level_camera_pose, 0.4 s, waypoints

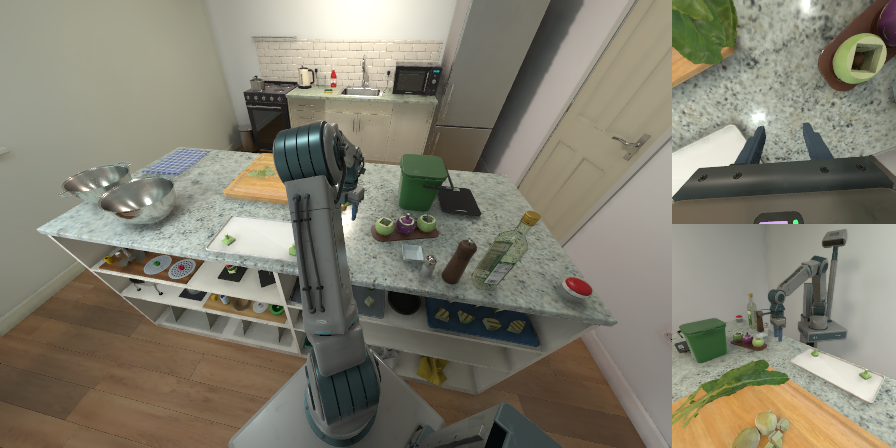R 39 532 649, 0 100 -1, 86 0 -51, 53. Base. Head -45 42. Camera 638, 0 67 74, 100 0 0
R510633412500600499586500449053 B500500500 E500500

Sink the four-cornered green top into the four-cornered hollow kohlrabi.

R470635409500600499585499447053
